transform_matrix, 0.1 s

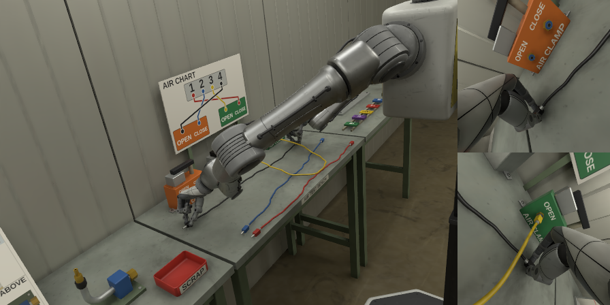R 696 -324 18, 4 -44 -90, 100 1 4, 1, tips 16 37 134, 18 61 135, 7 48 73, -11 44 65. L 685 429 19, 3 44 -90, -100 0 -4, 1, tips 16 -37 134, 17 -61 135, 7 -47 72, -11 -45 63. Base. Camera -227 1085 720, 65 -65 -39, -75 -64 -16
right matrix: 0.005 0.999 0.041 0.696 0.898 0.014 -0.439 -0.324 -0.440 0.039 -0.897 0.018; gripper: 0.001; thumb: 0.016 0.037 0.134; index: 0.018 0.061 0.135; middle: 0.007 0.048 0.073; ring: -0.011 0.044 0.065
left matrix: 0.016 -0.999 0.033 0.685 -0.898 0.000 0.439 0.429 -0.439 -0.036 -0.898 0.019; gripper: 0.001; thumb: 0.016 -0.037 0.134; index: 0.017 -0.061 0.135; middle: 0.007 -0.047 0.072; ring: -0.011 -0.045 0.063
base: 0.000 0.000 0.000

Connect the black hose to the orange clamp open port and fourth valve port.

right matrix: -0.004 0.999 0.044 0.695 0.898 0.023 -0.439 -0.324 -0.440 0.038 -0.897 0.032; gripper: 0.000; thumb: 0.021 0.073 0.116; index: 0.025 0.027 0.115; middle: 0.007 0.048 0.070; ring: -0.011 0.045 0.062
left matrix: 0.008 -0.999 0.036 0.684 -0.899 0.009 0.439 0.429 -0.439 -0.035 -0.898 0.032; gripper: 0.000; thumb: 0.021 -0.074 0.116; index: 0.025 -0.026 0.114; middle: 0.007 -0.047 0.069; ring: -0.011 -0.046 0.060
